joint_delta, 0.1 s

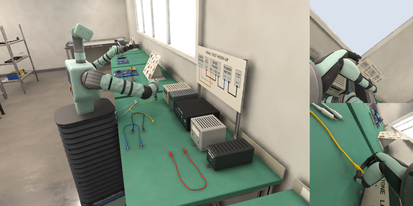R joints 65 28 -67 75 80 -50 -8, 552 12 878, 24 -6 -97, 26 97 0, 0, tips 19 31 90, 15 48 91, 6 38 53. L joints 31 66 -1 117 121 -32 80, 466 195 1312, -2 -98 18, -100 2 3, 81, tips 13 10 103, 18 -89 104, 3 -89 105. Torso joints 295. Base. Camera -135 -1375 1553, 40 82 -42, 88 -46 -7

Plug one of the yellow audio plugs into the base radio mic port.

R476503490527457511529500t499516490i504483488m500500500 L502499498498500499500500 B500500500
